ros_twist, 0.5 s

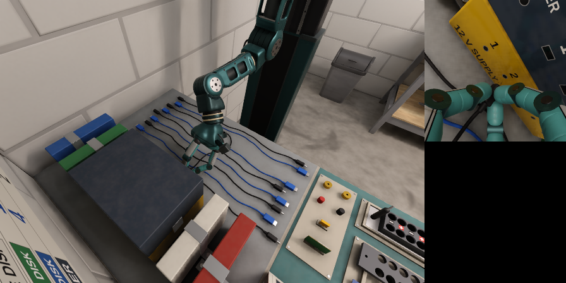R 525 11 46, 75 -7 -66, 25 -89 38, 7, tips 0 -13 152, 7 4 149, -13 7 152. Base. Camera 740 236 542, -53 -36 -77, -59 81 3

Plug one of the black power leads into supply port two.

twist: {linear: {x: 0.019, y: 0.000, z: -0.001}, angular: {x: 0.00, y: 0.00, z: 0.00}}
gripper: {position: 0.000}
thumb: {thumb_x: 0.000, thumb_y: 0.000, thumb_z: 0.000}
index: {index_x: 0.000, index_y: 0.000, index_z: 0.000}
middle: {middle_x: 0.000, middle_y: 0.000, middle_z: 0.000}
cmd_vel: {linear: {x: 0.000, y: 0.000}, angular: {z: 0.000}}
